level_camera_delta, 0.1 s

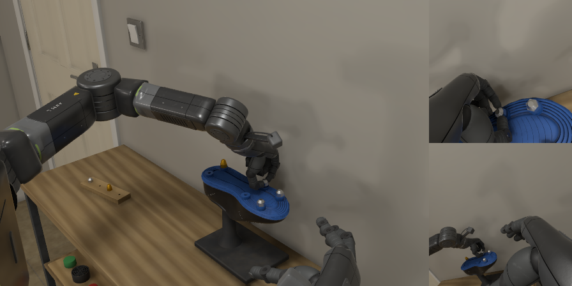R 82 429 560, -44 22 87, 84 -25 48, 96, tips 15 -12 123, 21 106 124, 4 106 125, -13 107 122, -28 104 102. L 79 580 991, -1 100 0, -63 0 -77, 5, tips 18 -32 106, 18 -61 107, 6 -43 73, -10 -40 65, -21 -40 59. Base. Camera 785, -2 43 90, 100 6 0

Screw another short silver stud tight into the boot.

R500500501500500500500 L501500501500553499495t500492496i502508496m500500497r500500497l501500497 B500500500
